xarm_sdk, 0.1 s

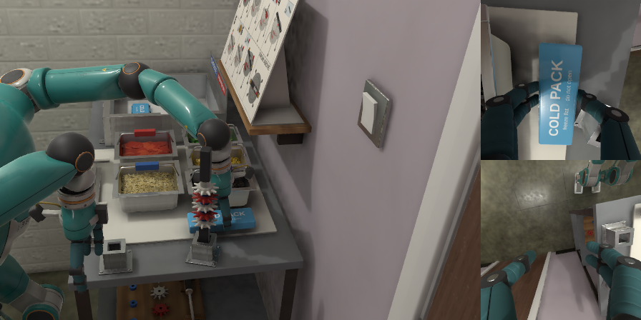R 364 -328 989, 0 0 -100, 0 100 0, 77, tips 0 -47 146, 12 46 147, -12 46 147. L 626 -47 885, 14 2 -99, 14 -99 0, 52, tips 0 30 148, 12 -38 148, -12 -38 148. Base. Camera 571 -1018 1631, 7 86 -51, 100 -5 5
right.set_servo_cartesian([364.1, -328.0, 989.4, 179.7, 0.2, 179.8])
right.set_gripper_position(516)
right.move_thumb(0.0, -47.4, 145.8)
right.move_index(11.5, 46.4, 146.9)
right.move_middle(-11.5, 46.3, 146.8)
left.set_servo_cartesian([625.7, -46.9, 885.5, -179.9, -7.9, 8.2])
left.set_gripper_position(348)
left.move_thumb(0.0, 30.4, 147.7)
left.move_index(11.5, -38.2, 147.7)
left.move_middle(-11.5, -38.5, 148.4)
base.move(0.0, 0.0, 0.0)

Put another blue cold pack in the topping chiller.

right.set_servo_cartesian([363.6, -327.8, 989.4, 179.8, 0.2, 179.8])
right.move_thumb(0.0, -47.9, 145.9)
right.move_middle(-11.5, 45.9, 146.9)
left.set_servo_cartesian([606.3, -31.7, 925.5, -179.9, -7.9, 12.2])
left.set_gripper_position(247)
left.move_thumb(0.0, -0.9, 136.2)
left.move_index(11.5, -14.1, 142.7)
left.move_middle(-11.5, -13.7, 143.3)
